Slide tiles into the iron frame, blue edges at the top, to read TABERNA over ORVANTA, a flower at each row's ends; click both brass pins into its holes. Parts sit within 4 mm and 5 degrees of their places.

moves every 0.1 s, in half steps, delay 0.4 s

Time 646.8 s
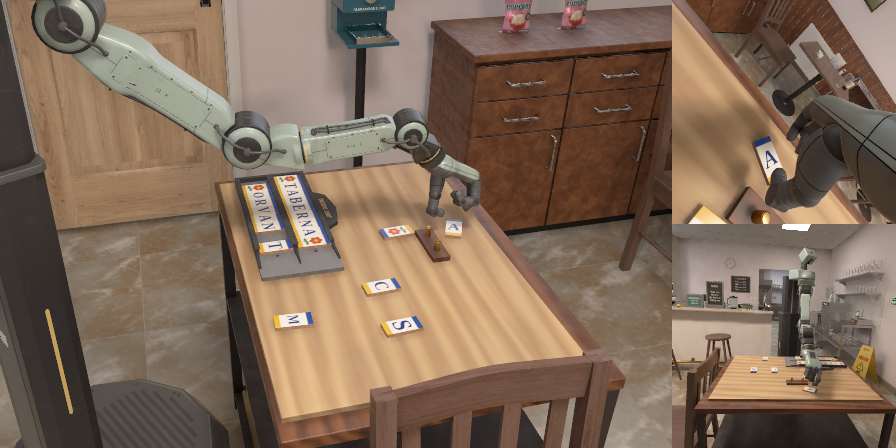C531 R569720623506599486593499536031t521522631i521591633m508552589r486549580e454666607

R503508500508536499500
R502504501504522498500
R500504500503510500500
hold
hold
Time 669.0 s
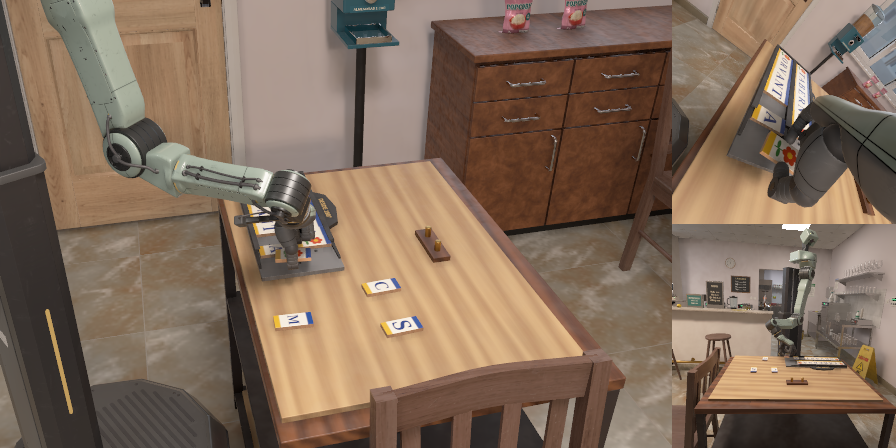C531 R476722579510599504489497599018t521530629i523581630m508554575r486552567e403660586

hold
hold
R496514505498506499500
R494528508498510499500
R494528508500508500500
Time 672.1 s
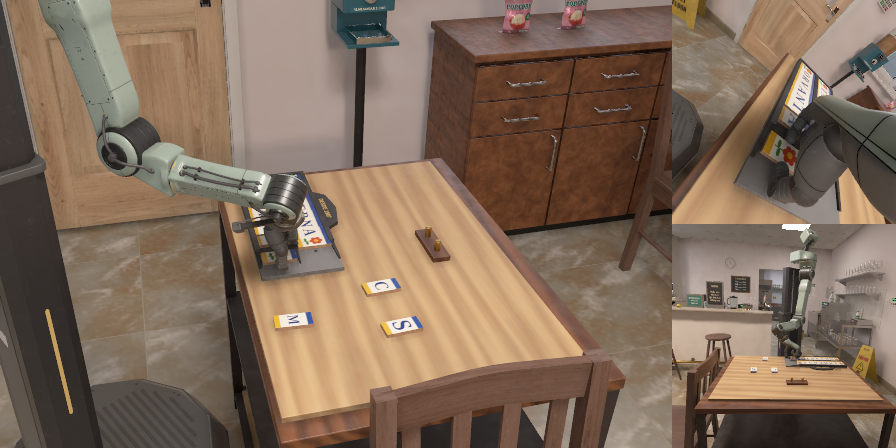C531 R470729590508600504482497598019t522530629i523582631m508554575r486552567e397662591

Rt499492501i499508500m500499505r500498504
Rt499492502i498510502m500498508r500499506
Rt500495502i498509502m500499510r500499506
Ri498506502m500500507r500499506
Rm500500506r500498505
Rr500498505
R499504502t501499501i500501501
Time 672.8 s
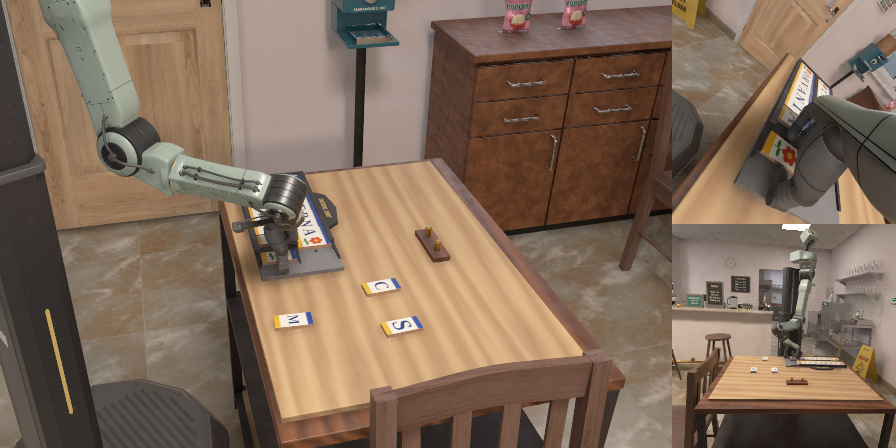C531 R470728590508600504482498598032t521521630i521592631m508552583r486551573e397662591

R499504502503500500500
R498494499519494504500i500500501r500500501
R499486502531492508500i500499501
R498490516521496505500i500497500
R494498533507498500500t500501499
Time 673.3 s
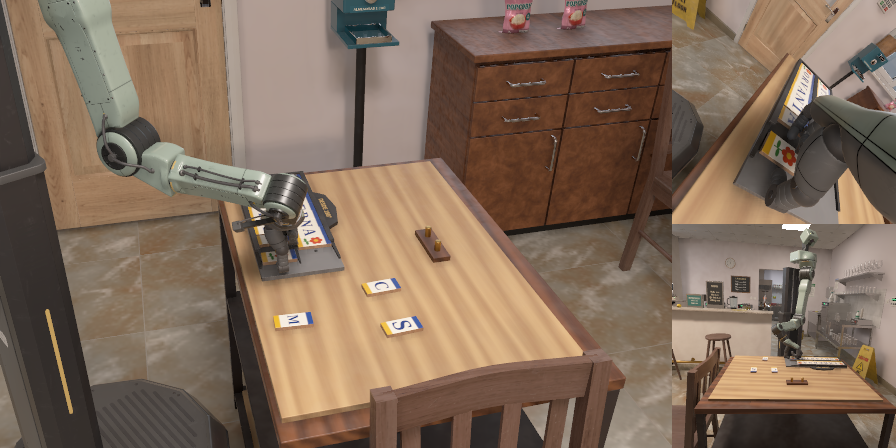C531 R470728590508600505482497598033t521521631i521594632m508552589r487548579e397662591

R488500543i500498499
R490500542
R493500530
R497500518
R497500515
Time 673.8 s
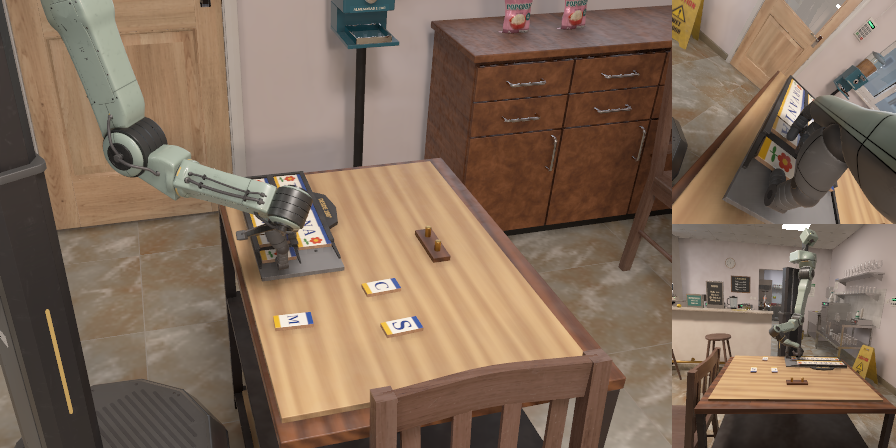C531 R468726597505598520478482596032t522521631i521592633m508552589r487548580e400661590

R497500515
R497500510
hold
Rt499502500
hold
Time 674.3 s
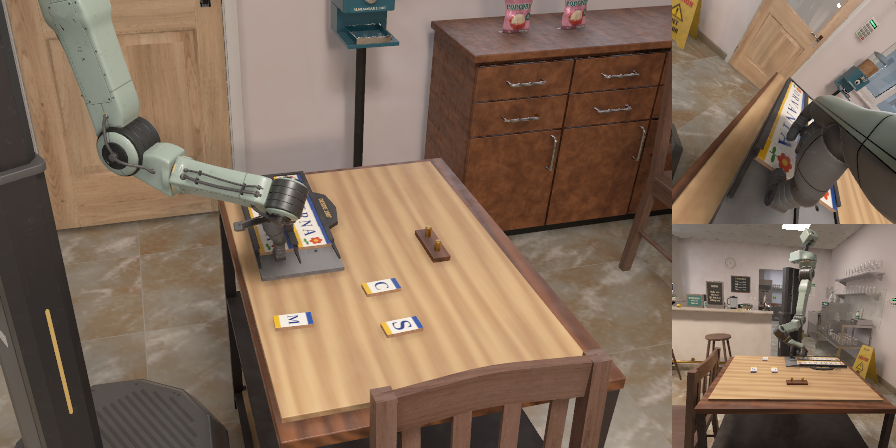C531 R467726602505598520478482596032t522521631i521591632m508552589r487548580e397662592

R499500502t499503500
R499498494
R502494487
R503480485t500502499
R504470488t500500499
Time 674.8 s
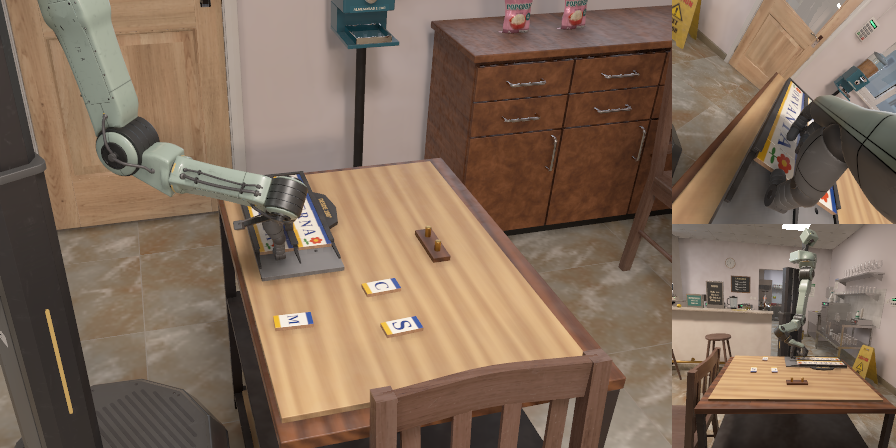C531 R467726603505598520478482596032t521520631i521591632m508552589r487548580e396662592

R509472494499504502500t500499500
R519480501499510502500
R546486508499522502500
R572488513497536500500
R594492513496548502500
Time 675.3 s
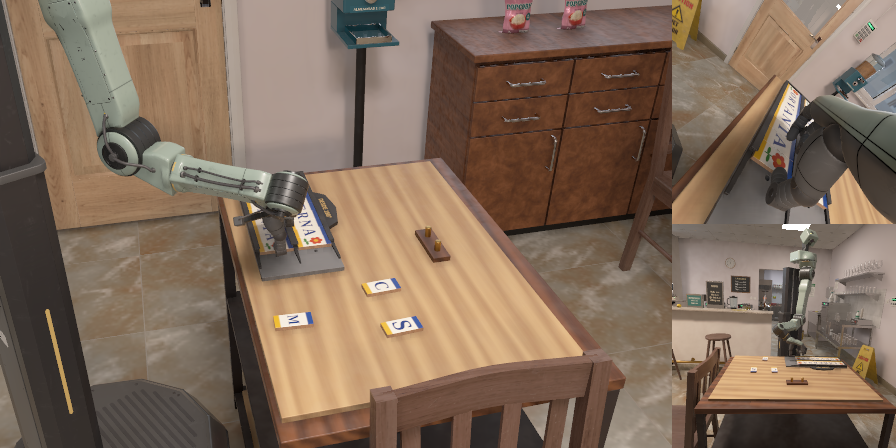C531 R468722600505598520479482596030t521523630i521591632m508552589r487548580e397662591

R607498516496556502500
R612500516496558502500
R610498518496558502500
R610498518497558500500
R612500516497558500500
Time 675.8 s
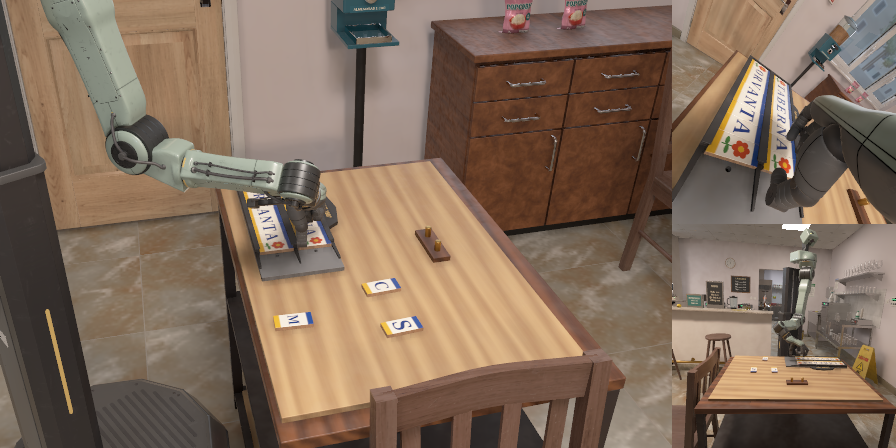C531 R489718603508599514516485598031t521522631i521591632m508552589r487548580e404660591

R612498516499560502500
R612498516499560502500
R610500518499558502500
R609498517499556502500
R602498517499554502500
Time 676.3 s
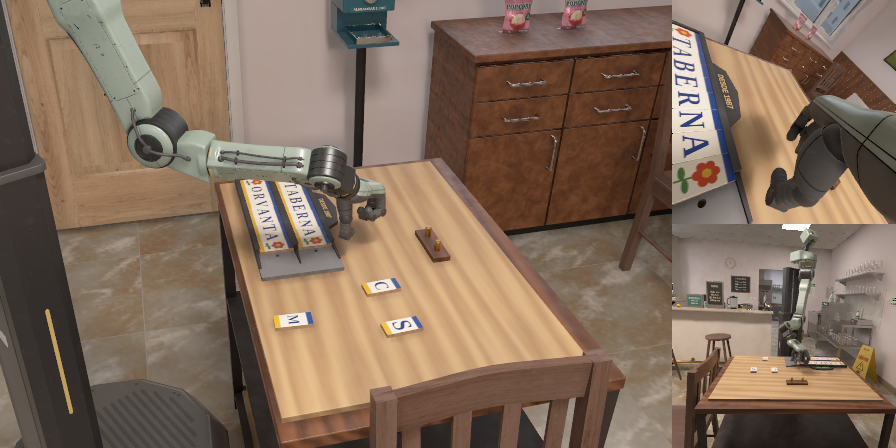C531 R520718607509599507566489575031t521522631i521591632m508552589r487548580e415656593

R593498515499550502500
R569498510498536499500
R543498506498522499500
R519500504498512499500
hold
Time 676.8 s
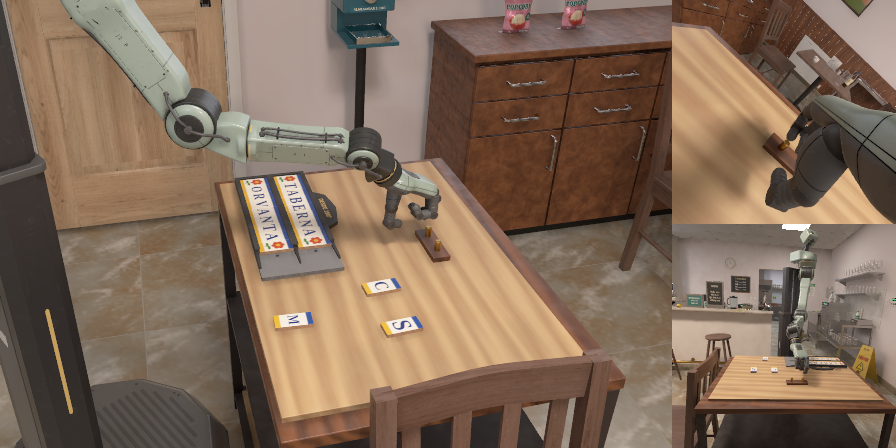C531 R548719611506600503594494532031t521522631i521591632m508552589r487548580e434647598

hold
hold
R500514503t501501498i501498498
R498528506501500498500t501505498i501495498
R498532506t501508498i501492498
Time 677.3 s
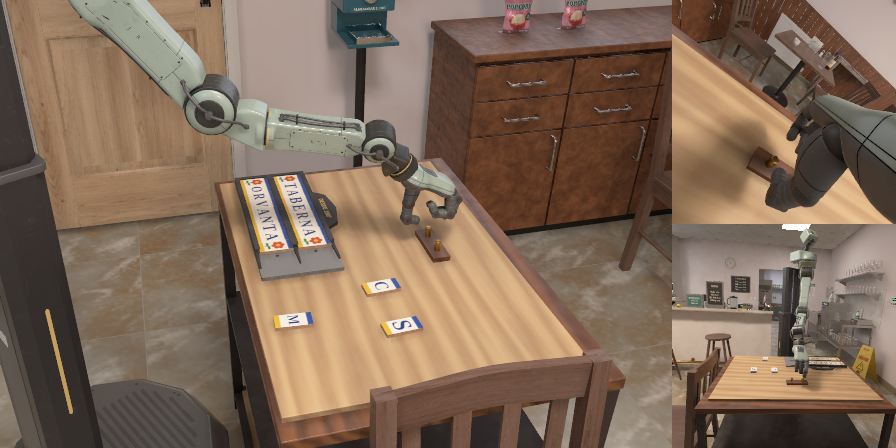C531 R554718612506600501597493522031t521522631i521591632m508552589r487548580e439643600

R499528502i500497500
R500520500t500500499i500499499r500500499
R500514500t500498500i500499500r501500500
Rt500501500i500495500r500500501
Ri500496501r500500501
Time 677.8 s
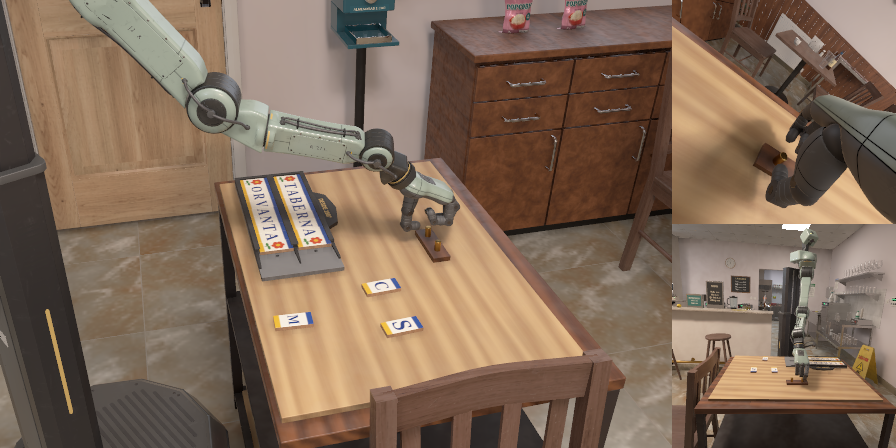C531 R554725613507600502597493522021t522529629i522585630m508552589r487548580e440642600

R500500500t500504500i500496500
Ri500499500
Ri500497499r500500499
Rt500499500i500499500
R500500497t501500500
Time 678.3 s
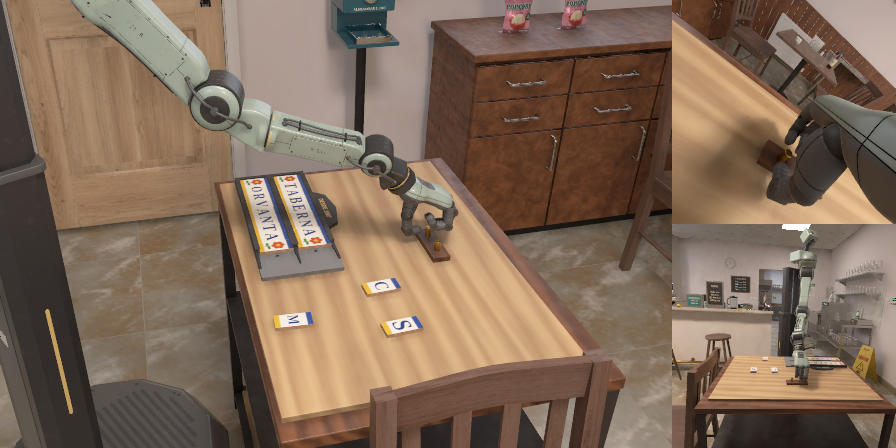C531 R554727613507600502597493522018t522530628i523581631m508552589r487548580e441641600

R499500494t500502499i500498499r500500499
R501500496t500501500i500501500r500500501
Rt500501500r500500501
hold
hold
Rt500503500i500497500
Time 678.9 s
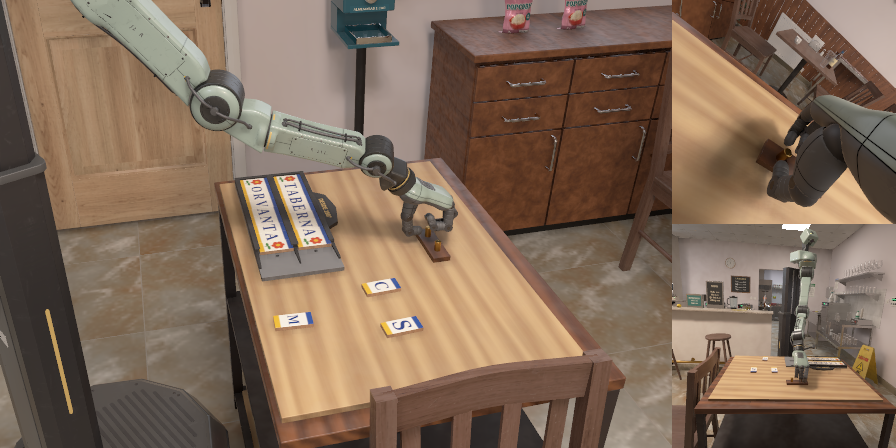C531 R554727612507600502597493522014t522532628i523578630m508552589r487548579e442641600

Rt500505500i501495500
hold
Ri501495500
Ri500496500
Rt500501500i500496500
Rt500502500i500496500
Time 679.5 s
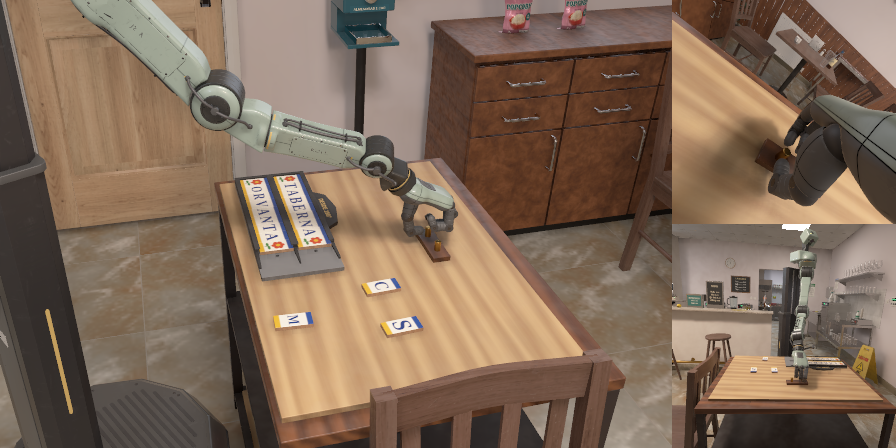C531 R554727612507600502597493522009t522536628i524577630m508552589r487548580e442641600

Rt500503500i501496500
Rt500503500i501496500
Rt500499500i500499500
Rt501511494i501490494m500500499r500500498
Rt503522487i504480486m500500496r500500496
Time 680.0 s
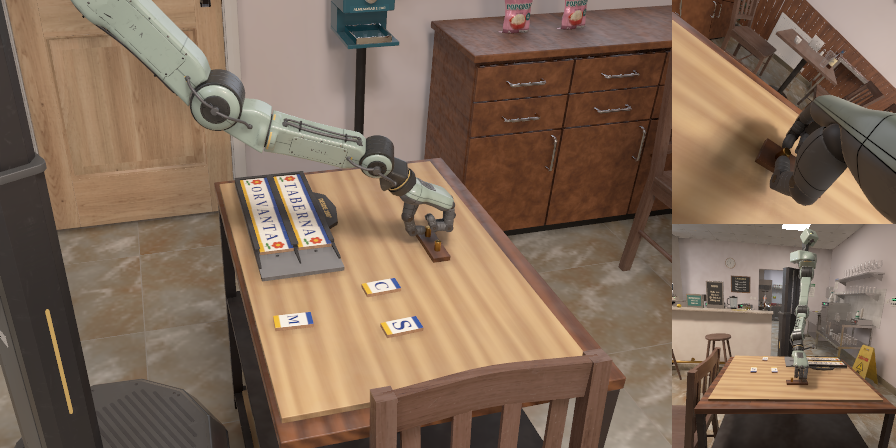C531 R554727612507600502597493522004t522538628i524571630m508552589r487548580e442641600

Rt504530482i506474481
Rm500500496r500500496
R500496500i506474482m500500496r500500497
R498492499t503524486i505477485m500500496r500500497
R498486499t503520488i504480487m500500496r500500497
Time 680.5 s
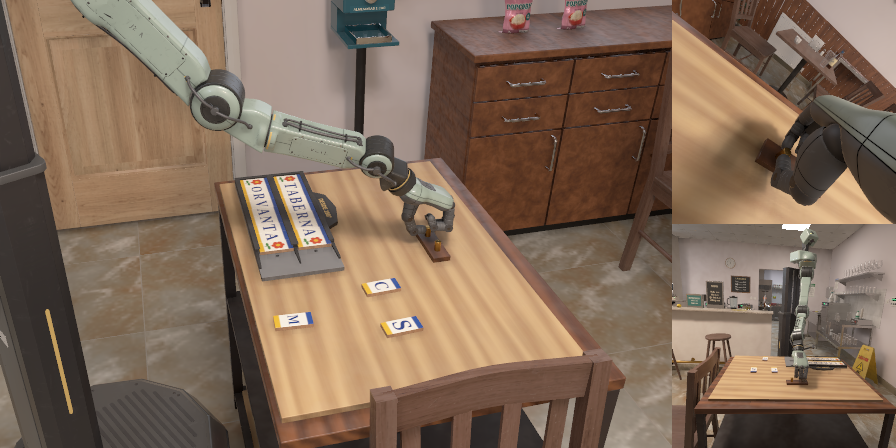C531 R554727612507600502597493522000t522541628i525568630m508552588r487548578e442641600

R500482500t502517491i503483490m500500496r500501497
R500478500t502514493i503486492m500500496r500501497
R500474500m500500497r500501497
R487472498m500501497r500501497
R466470493
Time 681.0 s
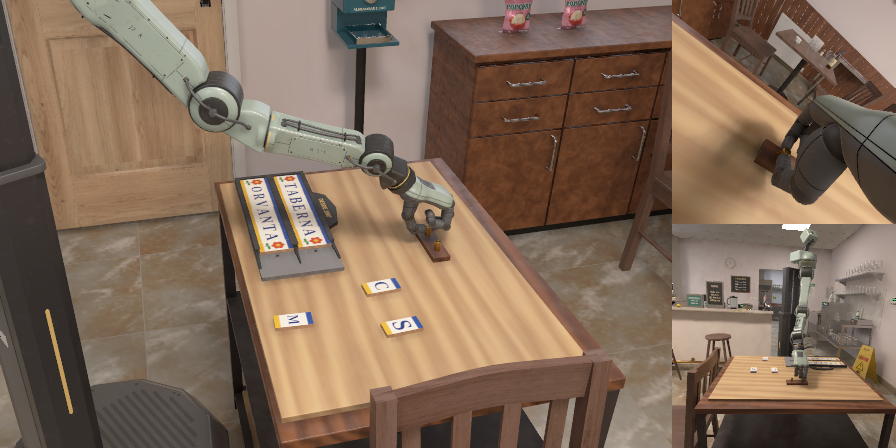C531 R554725612507600502597493522000t522542628i525568631m508552580r487549572e440642600

R443474486t504518490i499483489m500502499r500501498
R424484479t504521488i499480487r499502499
R409494476t505524486i501478484
R394500476t505527483i505475482
R382502472t505529481i506473479
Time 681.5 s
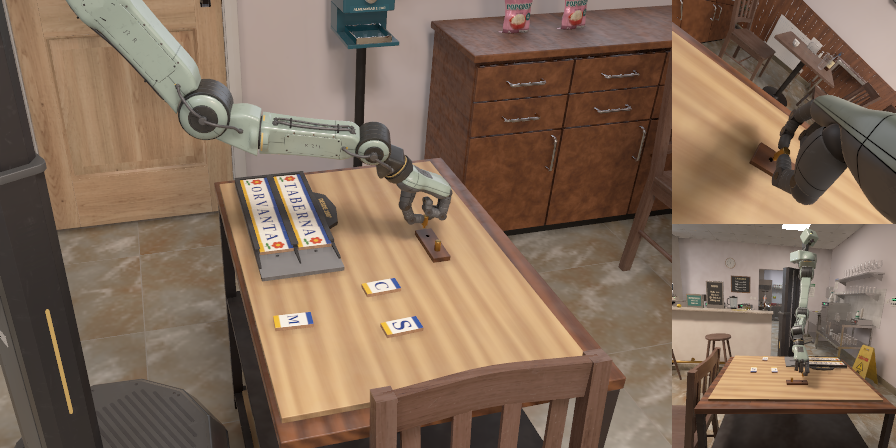C531 R549717611508600502597492522000t522542628i530567631m508553576r487550568e429649599

R376504470
R376504470t506530480
R381510471
R391516473
R414518480
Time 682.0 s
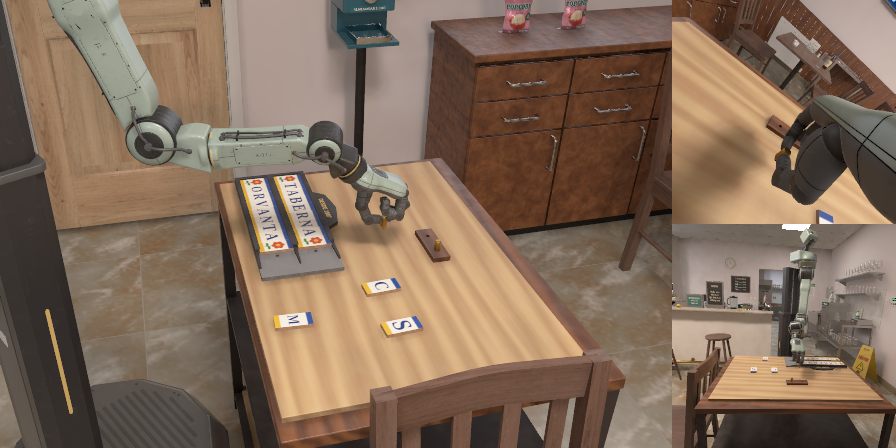C531 R521716604508600501597492522001t522542629i525568631m508554576r486552567e399662598

R443516486
R473512493
Rt505529481
R500502500t504525484i505476482m500500499r500500499
Rt504521487i504479486m500501497r500501497
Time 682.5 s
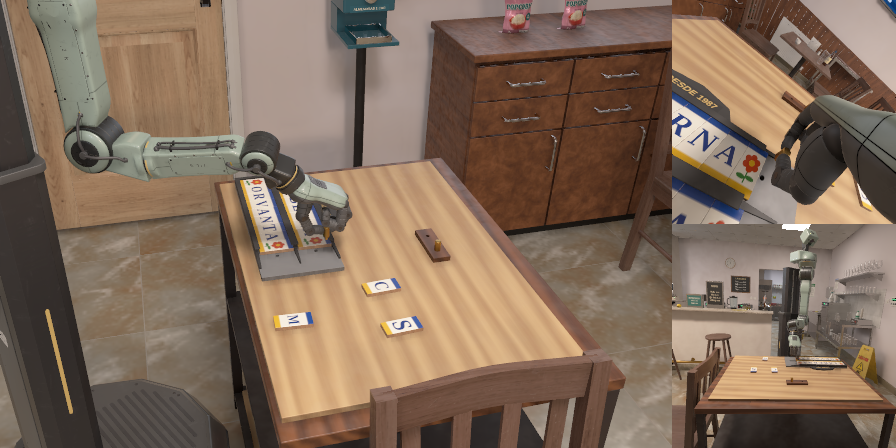C531 R493718597508600502597492522001t523542629i525568631m508554576r486552567e374664600

Rt503518490i503483489
Rt503514493i502486492r500501499
R500502500m500499501r500500501
R498510499
R497516500499498502500
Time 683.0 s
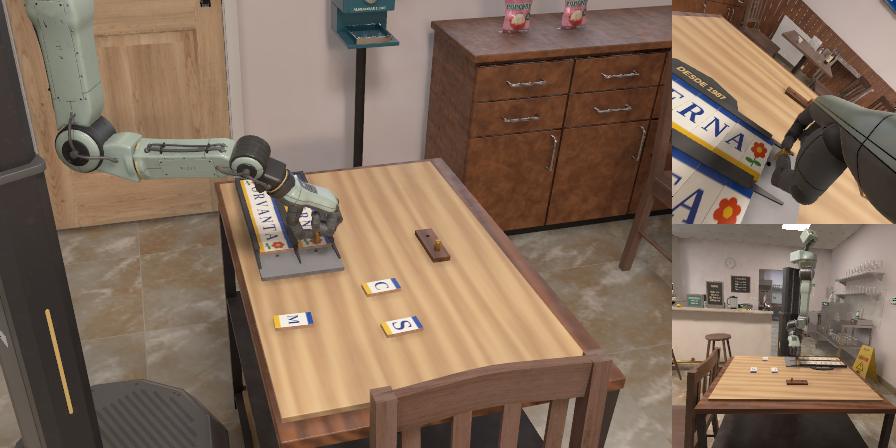C531 R491720597507600502597492522001t523542629i525568631m508555575r486552566e374664600

R499518502
R500514500500500500500
R500510500
R500508500
R500508500m500500501r500499501
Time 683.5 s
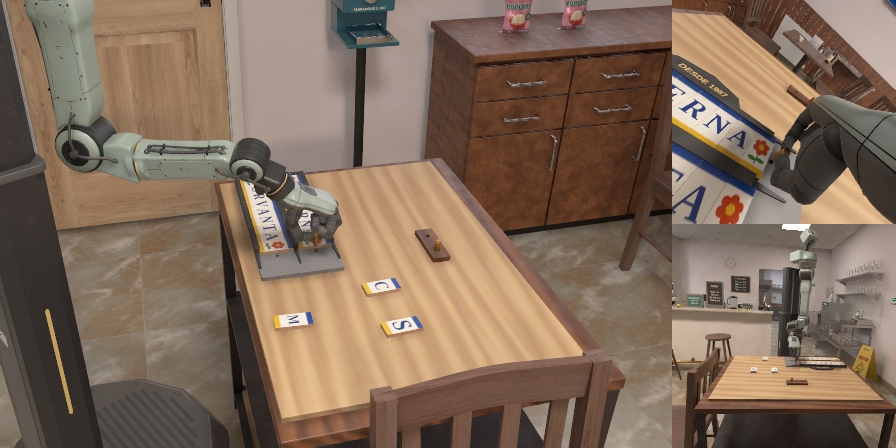C531 R490722597507600501597493523001t523541629i524568631m508554574r486553566e374664600

R500508500
R500506500
R500506500t502517491i503484490m500500501
Rt503520489i504481487
Rt503523487i504478485
